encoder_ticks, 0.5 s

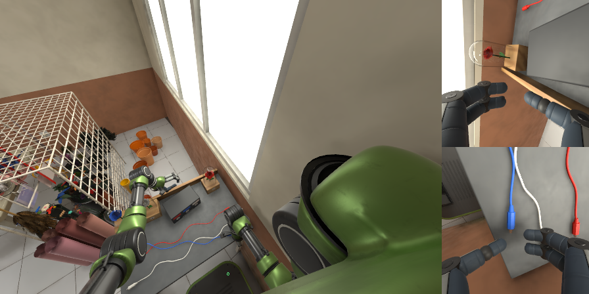R joints -1 -25 108 3 -109 12, 271 -224 824, 23 -8 -97, 96 -16 24, 24, tips 0 -21 129, 12 20 131, -12 20 131. L joints -12 36 48 17 -85 -79, 646 -45 960, -3 -83 -55, -6 55 -83, 24, tips 0 21 130, 12 -20 131, -12 -20 130. Torso joints 754. Base. Camera 103 -41 1761, 60 -35 -72, -50 -87 0
2035,1758,3275,2083,813,2185,24,0,-21,129,12,20,131,-12,20,131,1915,2456,2598,2240,1086,1148,24,0,21,130,12,-20,131,-12,-20,130,754,0,0,2048

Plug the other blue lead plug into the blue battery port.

1963,1799,3256,2184,769,2366,25,0,-21,129,12,21,131,-12,21,131,1916,2452,2605,2241,1087,1147,24,0,21,130,12,-20,131,-12,-21,130,754,0,0,2048
